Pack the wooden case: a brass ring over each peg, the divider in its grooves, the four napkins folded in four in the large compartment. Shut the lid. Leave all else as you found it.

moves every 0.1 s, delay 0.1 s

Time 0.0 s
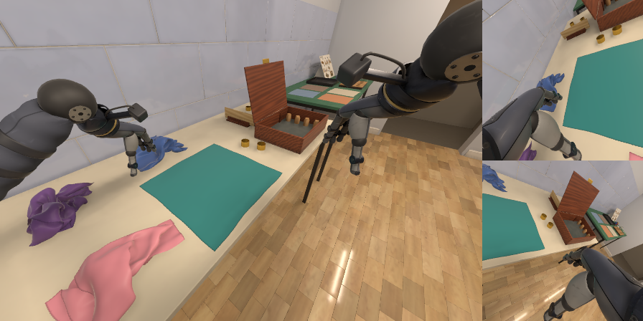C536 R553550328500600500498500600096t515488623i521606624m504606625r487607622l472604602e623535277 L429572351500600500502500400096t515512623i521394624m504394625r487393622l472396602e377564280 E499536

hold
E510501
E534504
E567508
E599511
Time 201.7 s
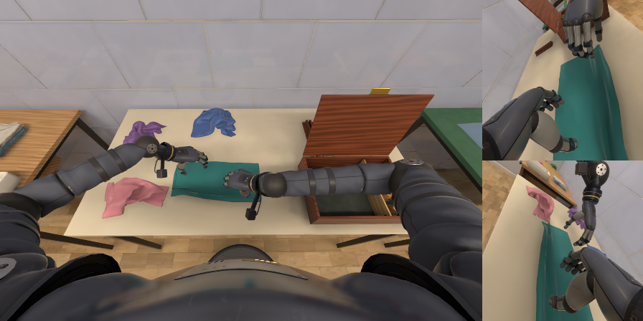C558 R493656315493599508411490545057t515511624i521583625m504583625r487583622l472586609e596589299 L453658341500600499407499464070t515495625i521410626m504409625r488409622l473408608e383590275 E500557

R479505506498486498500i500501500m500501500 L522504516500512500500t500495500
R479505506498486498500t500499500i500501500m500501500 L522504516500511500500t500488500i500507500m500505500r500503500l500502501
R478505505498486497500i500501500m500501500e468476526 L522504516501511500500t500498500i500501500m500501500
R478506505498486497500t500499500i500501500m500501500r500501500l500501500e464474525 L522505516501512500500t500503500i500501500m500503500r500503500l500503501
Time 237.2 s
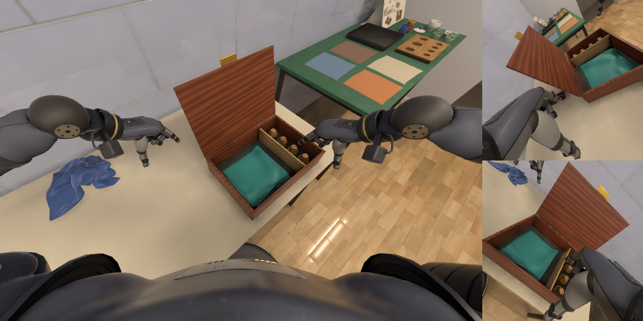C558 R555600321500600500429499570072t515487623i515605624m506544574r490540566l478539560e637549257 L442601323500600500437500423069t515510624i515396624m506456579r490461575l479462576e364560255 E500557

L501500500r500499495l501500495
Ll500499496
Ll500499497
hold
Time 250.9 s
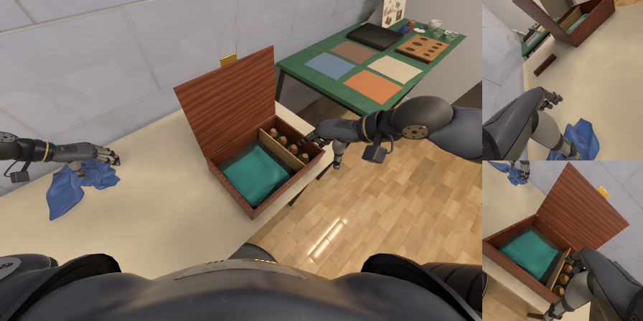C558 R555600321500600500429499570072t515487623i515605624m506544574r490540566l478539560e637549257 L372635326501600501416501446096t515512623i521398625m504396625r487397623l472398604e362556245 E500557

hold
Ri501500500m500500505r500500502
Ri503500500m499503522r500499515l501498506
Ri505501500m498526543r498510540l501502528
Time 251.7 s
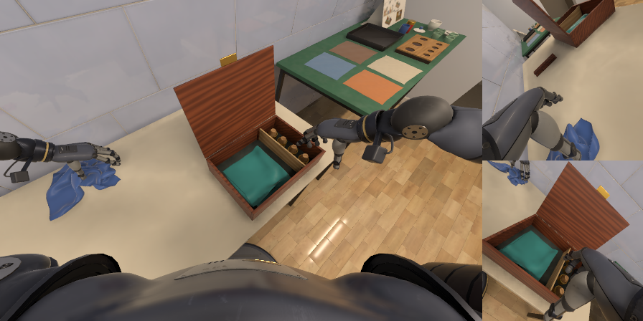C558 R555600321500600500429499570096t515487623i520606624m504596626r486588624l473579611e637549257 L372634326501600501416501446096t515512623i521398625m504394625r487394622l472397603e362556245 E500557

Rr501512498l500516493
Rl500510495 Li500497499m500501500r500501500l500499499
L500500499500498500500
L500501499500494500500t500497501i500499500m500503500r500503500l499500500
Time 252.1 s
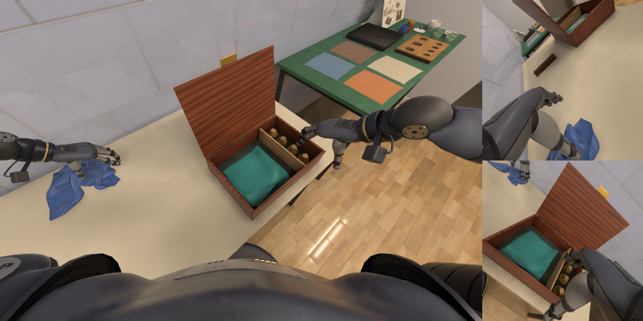C558 R555600321500600500429499570096t515487623i521606624m504606625r487606622l472604603e637549257 L372634326501600501416501446096t515512623i521398625m504394625r487394622l473398604e362556244 E500557

L500502498500490500500t501491503i500503501m500503501l499499500
L501502497500487500500t500497501i500503500m500505500r500503500l499501500
L500502497500485500500t500495501m500503500r500503500
L500502497500485500500t500487502i500506501m500505500r500505500l500503501
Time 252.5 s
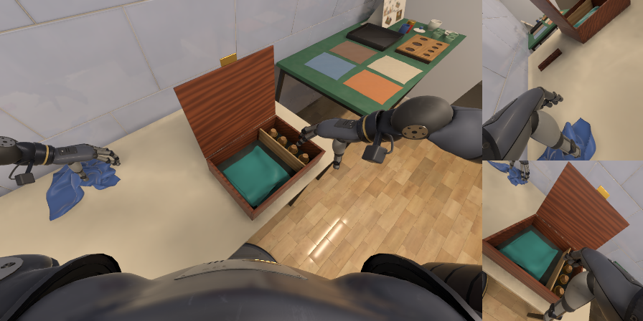C558 R555600321500600500429499570096t515487623i521606624m504606625r487606622l472605602e637549257 L372635325501600500424501435092t515506625i521400626m504398625r487397622l472399604e362553242 E500557

L500502497500485500500t500497499i500498498
L500503498500485500500t500500499i500495498m500505500r500504500l500503502
L500503498500485500500t500503499r500504500
L500502497500484500500t500497500i500500498m500505500r500504500l501504502
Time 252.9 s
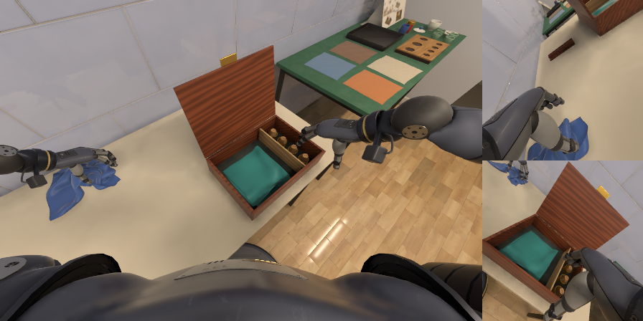C558 R555600321500600500429499570096t515487623i521606624m504606625r487606622l472605602e637549257 L372636324501600500441501419081t515501625i521406627m504403625r487402622l472402605e361549239 E500557

L500503497500484500500i500503498r500504500l501501500
L499503497499485501500i500505498m500505500r500504500l500501501
L499503497499485500500t500498500i500500499r500504500l500504502
L500502497500485500500t500498500i500504500m500505500r500504500l500507503e500496495
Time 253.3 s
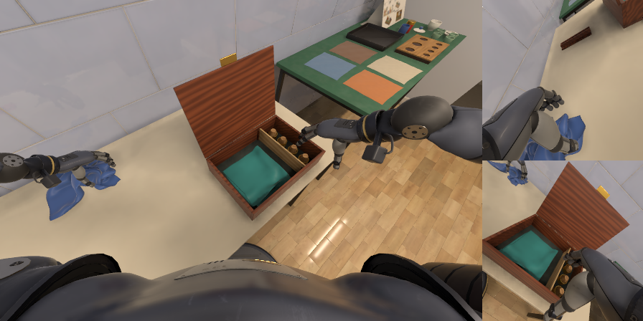C558 R555600321500600500429499570096t515487623i521606624m504606625r487606622l472605602e637549257 L372638323500600499465499406074t515498625i521409625m504409625r487408622l472405607e362544236 E500557

L500502497500485500500t500498499i500505500m500504500r500505500
L500502498500484500500t500498499m500505500r500505500l500506501
L501504497500484500500t500497500i500505500m500504500r500505500l500503500
L501502498500485500500t500494500i500505500m500505500r500505500l500503499
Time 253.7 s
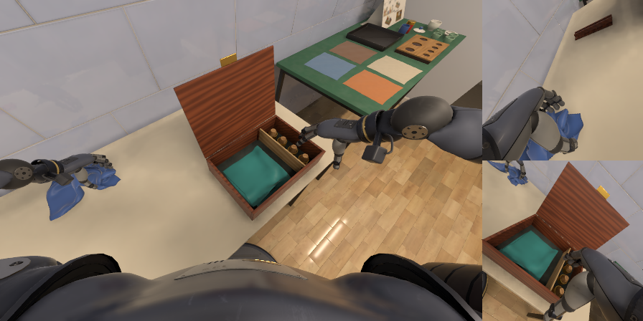C558 R555600321500600500429499570096t515487623i521606624m504606625r487606622l472605602e637549257 L372639322500600499485499401067t515495624i521413625m504414625r487413622l473413610e362543235 E500557

L500502498500485500500i500505500m500504500r500504500l500502499
L499503498500485500500t500495500i500505500m500505500r500505500l500504500
L499506498500487500500t500495500
L499509499500489501500t500495500i500503500m500503500r500503500l500503500
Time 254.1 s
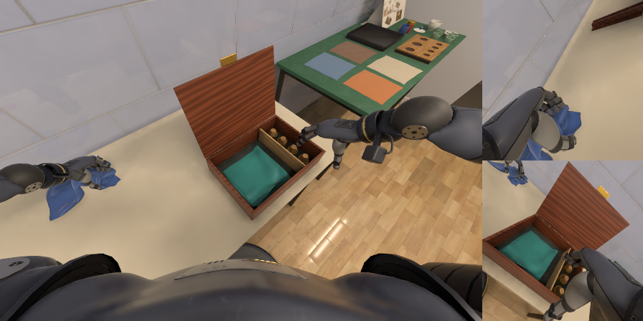C558 R555601321500600500429499570096t515487623i521606624m504606625r487606622l472605602e637549257 L372640321501600499507499400055t515490624i521419625m504420625r487419622l473417609e362543235 E500557

L500514500500493500500t500498500m500501500
L500517500500497500500t500490499i500506499m500503499
L500517499t499500500i500501500m500501500
L500515499500499500500t500492499i500504500m500503500r500507500l500507500
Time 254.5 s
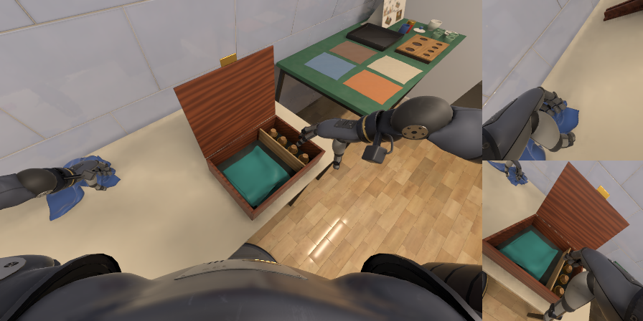C558 R555601321500600500429499570096t515487623i521606624m504606625r487606622l472605602e637549257 L372646320500600499518499402046t515484624i521423625m504423625r487422622l473420609e361547236 E500557

L500513499t500503500i500498500m500499500r500500499l500500501
L500511500r500498500l500498500
L500508500m500498500
L500505500
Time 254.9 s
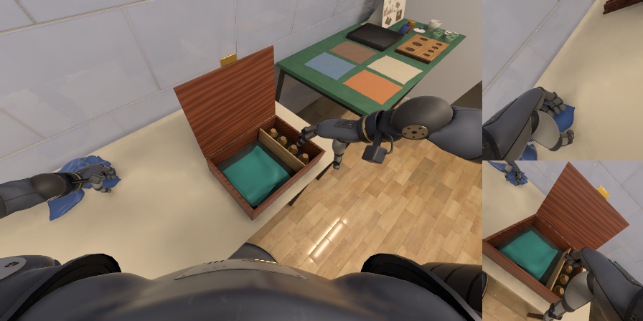C558 R555601321500600500429499570096t515487623i521606624m504606625r487606622l472605602e637549257 L372652320500600499519499402045t515483624i521423625m504423625r487423622l472421609e361551239 E500557

hold
Li501498501m500499501
hold
hold
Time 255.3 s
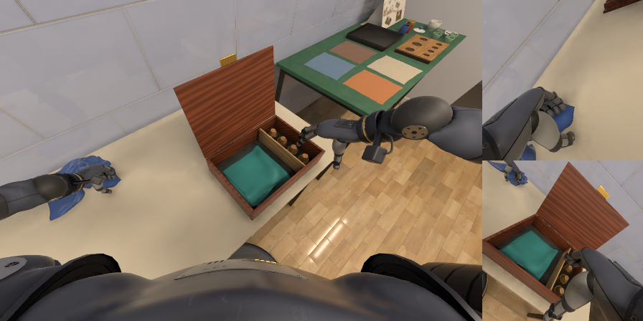C558 R555601321499600500429499570096t515487623i521606624m504606625r487606622l472605602e637549257 L372652321500600500519500402046t515484624i521424625m504423625r487422622l472420609e361551239 E500557

Lm500498501
Lt500495500i500505500m500504500r500505500l500506500
Lm500505500
Li500505500m500505500r500505500l500506500
Lt500497500i500505500m500505500r500506500l500506500
Lt500497500i500505500m500505500r500506500l500505500
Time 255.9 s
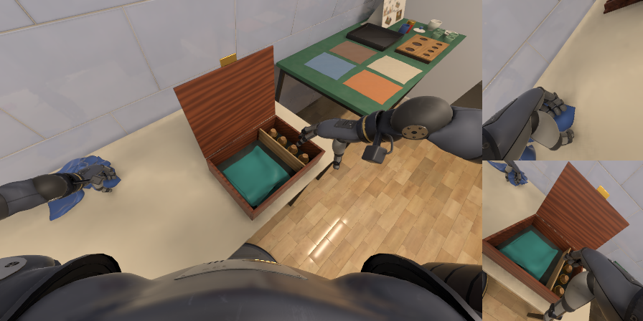C558 R555601321499600500429499570096t515487623i521606624m504606625r487606622l472605602e637549257 L372652321500600500519500402037t515479624i521428625m504428625r487427622l472427609e361551239 E500557

L500503498t500497500i500505500m500505500r500506500l500505500
Lt500497500i500505500m500505500r500506500l500505500
Lt500496500i500505500m500505500r500506500l500505500
Li500505500m500505500r500506500l500505500
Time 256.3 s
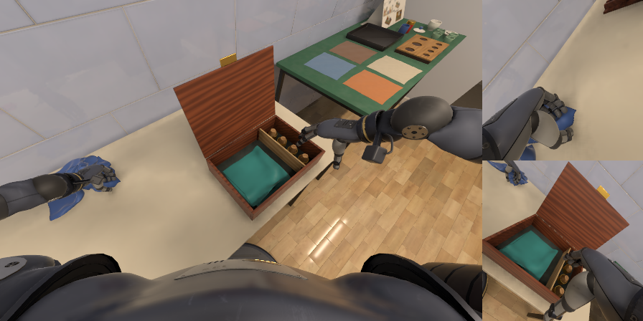C558 R555601321499600500429499570096t515487623i521606624m504606625r487606622l472605602e637549257 L372652321500600500519500402027t515476624i521434625m504434625r487435622l472433609e361551239 E500557

Lt500496500i500505500m500505500r500506500l500505500
Lt500496500i500505500m500505500r500506500l501505500
Lt500496500i500505500m500505500r500506500l501505500
Lt500496500i500504500m500505500r500506500l500505500
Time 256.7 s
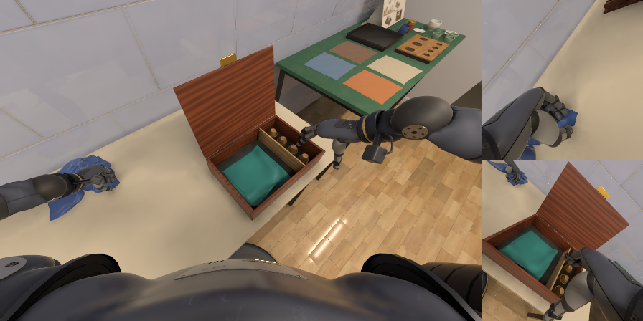C558 R555601321499600500429499570096t515487623i521606624m504606625r487606622l472605602e637549257 L372652321500600500519500402018t515472624i521439625m504440625r487442622l472439609e361551239 E500557

Lt500496500i500504500m500505500r500506500l500505500
Lt500496500i500504500m500505500r500506499l500505500
Lt500495500i500504500m500505500r500505499l500505500
Lt499495500i500504500m500505500l500505500
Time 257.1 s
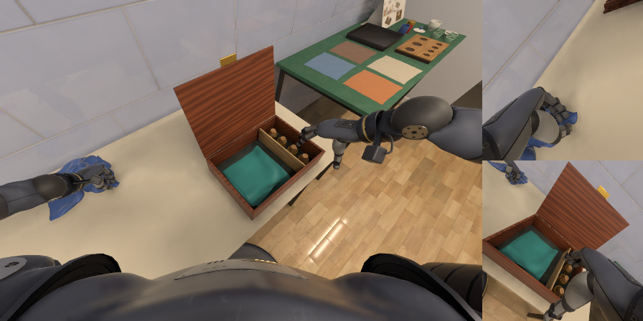C558 R555601321499600500429499570096t515487623i521606624m504606625r487606622l472605602e637549257 L372652321500600500519500402007t516468624i521445625m504446625r487450622l472445609e361551239 E500557

L500503500t499495500i500504500m500505500l500504500
L500503500t500494500i500504500m500505500
Lt500493499i500505499
Lt500491499
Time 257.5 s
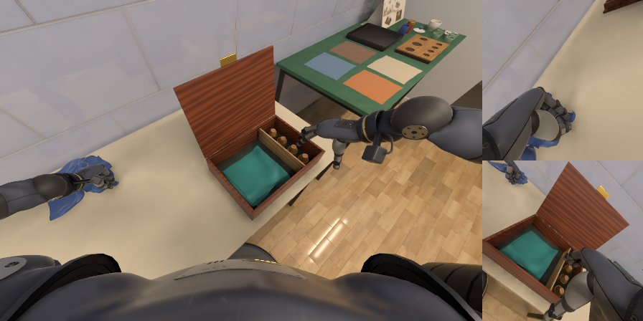C558 R555601321499600500429499570096t515487623i521606624m504606625r487606622l472605602e637549257 L372652321500600500519500402000t515465625i521449626m504452626r487453621l472451609e361551239 E500557

Lt500487496i499506498m500503498
Lt502475491i498512495m501507497
Lt504465484i498518492m501510495
Lt504464483
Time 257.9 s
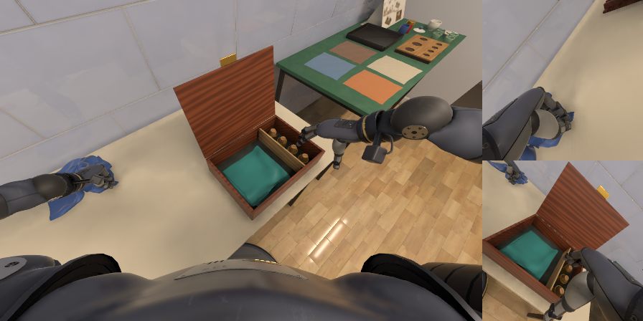C558 R555601321499600500429499570096t515487623i521606624m504606625r487606622l472605602e637549257 L372652321500600500519500402000t515464626i520451625m504452626r487453621l472451609e361551239 E500557

hold
Li499518492
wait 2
Lm502509495
L500503500
L500501500
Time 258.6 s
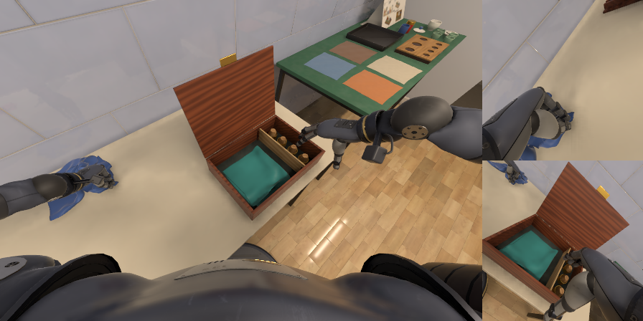C558 R555601321499600500429499570096t515487623i521606624m504606625r487606622l472605602e637549257 L372652321500600500519500402000t515464626i520451625m504452626r487453621l472451609e361551239 E500557

L501499499
L502495499
L502491498
L502487499
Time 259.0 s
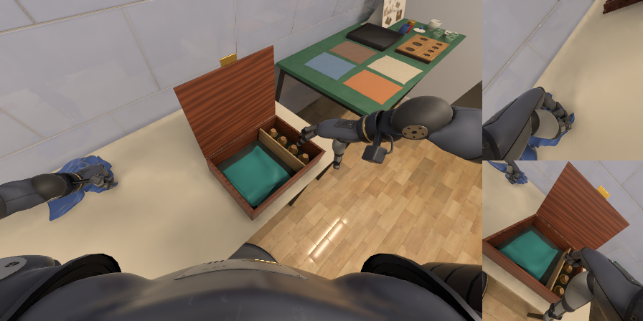C558 R555601321500600500429499570096t515487623i521606624m504606625r487606622l472605602e637549257 L373651320500600499519499402000t516464626i521451625m506452626r487453621l472451609e361550238 E500557

L503487499
L503488499
L502488499
L502488499
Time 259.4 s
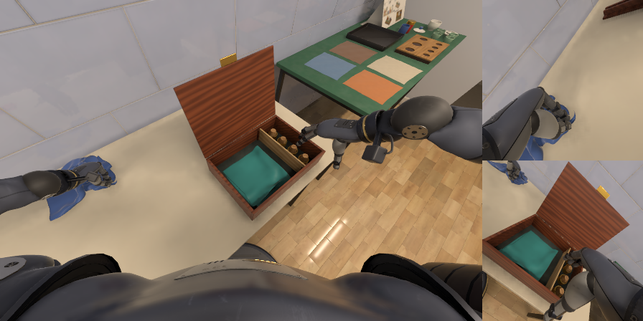C558 R555600321500600500429499570096t515487623i521606624m504606625r487606622l472605602e637549257 L373646320500600500519500402000t516464626i521451625m507452626r487453621l472451609e361546236 E500557

L503489499
L502491499
L501495500
L501498500
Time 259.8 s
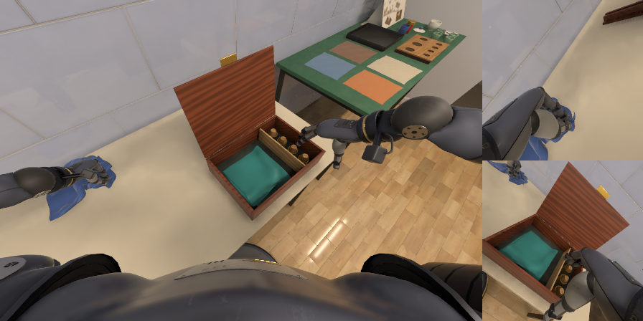C558 R555600321500600500429499570096t515487623i521606624m504606625r487606622l472605602e637549257 L374641319500600500519500402000t516464626i521451625m507452626r487453621l472451609e362543234 E500557

hold
hold
L501494497
L503487494
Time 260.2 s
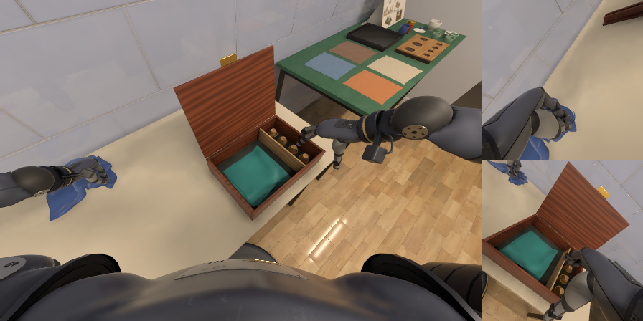C558 R555601321500600500429499570096t515487623i521606624m504606625r487606622l472605602e637549257 L375640319500600499519499402000t516464626i521451625m507452626r487453621l472451609e362543234 E500557

L505478491
L507471488
L508467485
L508466484
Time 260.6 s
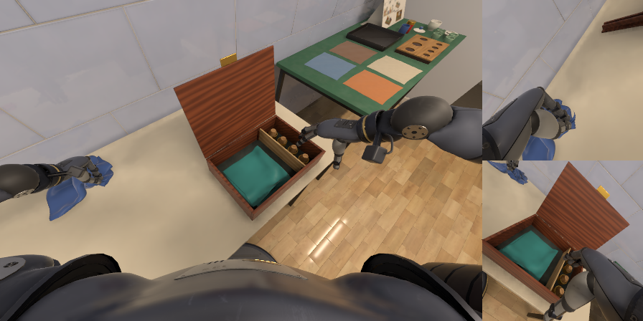C558 R555601321500600500429499570096t515487623i521606624m504606625r487606622l472605602e637549257 L377630315500600500519500402000t516464626i521451625m507452626r487453621l472451609e363536229 E500557

L508466485
L508467485
L508467486
L508469487500500500500
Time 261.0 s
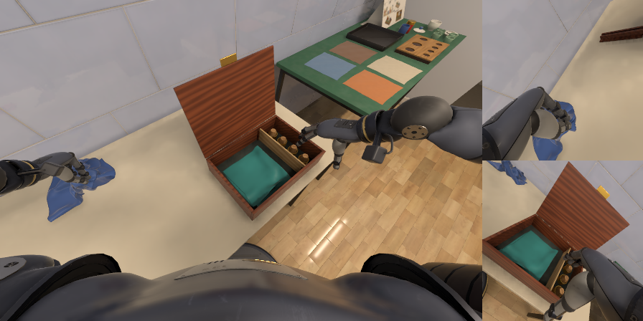C558 R555601321500600500429499570096t515487623i521606624m504606625r487606622l472605602e637549257 L381613307500600500519500402000t516464626i521451625m507452626r487453621l472451609e370518220 E500557

L506476489
L504485493
L501493497
hold
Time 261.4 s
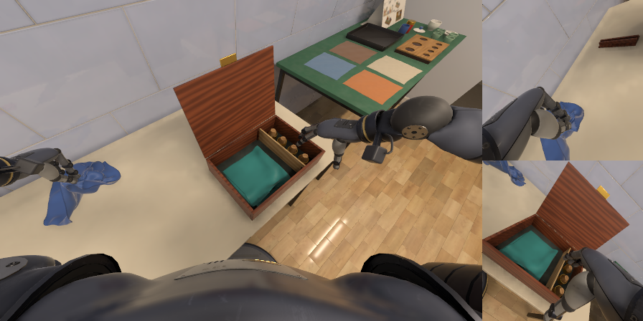C558 R555601321499600500429499570096t515487623i521606624m504606625r487606622l472605602e637549257 L383605304500600500519500402000t516464626i521451625m507452626r487453621l472451609e374511216 E500557

hold
L500500500
hold
hold
L500500501
